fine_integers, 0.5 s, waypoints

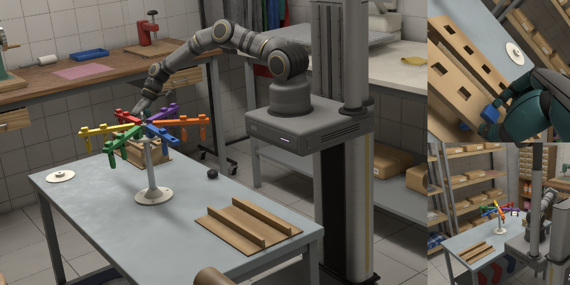R 380 -461 88, 0 0 -100, 100 3 0, 15, tips 13 20 104, 13 59 106, 5 36 62. Base. Camera 1199 1418 775, -48 -81 -35, -84 54 -9
37990,-46147,8771,-21897,-22489,50,1486,1281,1999,10429,1284,5867,10569,537,3624,6223,0,0,0

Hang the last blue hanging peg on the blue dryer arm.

38031,-46001,8781,-21906,-22489,58,969,1282,2412,10428,1295,5577,10477,534,3633,6243,18,-23,3
